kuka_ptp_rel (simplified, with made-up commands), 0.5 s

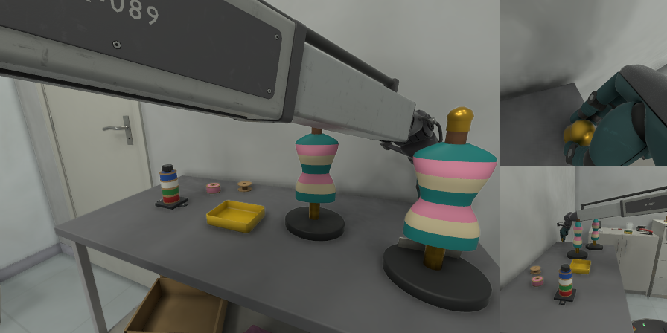R joints 28 78 305 -23 -46 39, 800 -450 833, 0 0 -100, 55 -83 0, 18, tips 15 27 122, 24 60 122, 7 61 123, -8 28 65, -17 30 57. Torso joints 699. Base. Camera 97 -268 1094, 87 43 -25, 43 -90 -4

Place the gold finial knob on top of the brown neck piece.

PTP_REL {A1 1.15, A2 3.66, A3 -56.4, A4 13.33, A5 0.81, A6 -23.69}
GRIP(2.8)
SET_thumb({thumb_x 0.9, thumb_y 6.6, thumb_z -2.7})
SET_index({index_x -0.9, index_y -3.3, index_z -0.9})
SET_middle({middle_x -0.5, middle_y -2.8, middle_z -1.5})
